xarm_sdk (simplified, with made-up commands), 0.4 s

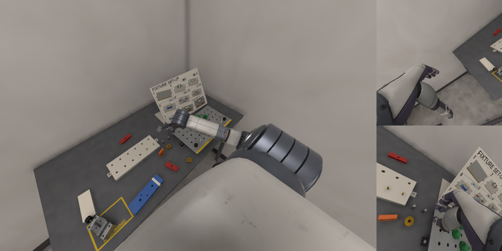R 510 -311 108, 0 1 -100, 98 -20 0, 18, tips 15 31 124, 24 65 125, 6 65 125, -10 40 65, -21 39 59. L 332 511 484, 0 0 -100, -100 0 0, 96, tips 15 12 123, 21 -106 124, 4 -106 125, -13 -107 122, -28 -104 102. Base. Head -45 50. Camera 104 -54 723, 45 -45 -77, -71 -71 0
right.set_servo_cartesian([509.9, -310.6, 107.8, 179.9, -0.4, 78.3])
right.set_gripper_position(163)
right.move_thumb(15.1, 31.5, 123.9)
right.move_index(23.6, 65.0, 125.0)
right.move_middle(6.2, 64.9, 124.7)
right.move_ring(-10.0, 40.1, 65.3)
right.move_little(-20.9, 39.1, 58.7)
left.set_servo_cartesian([331.6, 510.8, 484.3, 179.9, 0.1, -90.0])
left.set_gripper_position(850)
left.move_thumb(15.0, 12.0, 123.1)
left.move_index(21.1, -105.7, 124.2)
left.move_middle(4.0, -106.2, 125.3)
left.move_ring(-12.6, -106.9, 121.5)
left.move_little(-28.2, -104.4, 102.2)
base.move(0.0, 0.0, 0.0)
head.move(-44.9, 50.1)

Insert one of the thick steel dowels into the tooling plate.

right.set_servo_cartesian([535.3, -297.2, 60.9, 180.0, -0.3, 76.1])
right.set_gripper_position(190)
right.move_thumb(15.1, 28.5, 124.4)
right.move_index(23.6, 64.6, 124.9)
right.move_middle(6.2, 65.5, 124.5)
right.move_ring(-10.0, 40.2, 66.3)
right.move_little(-20.8, 38.9, 59.7)
left.set_servo_cartesian([331.8, 510.8, 484.2, 180.0, 0.1, -90.0])
head.move(-44.8, 50.1)
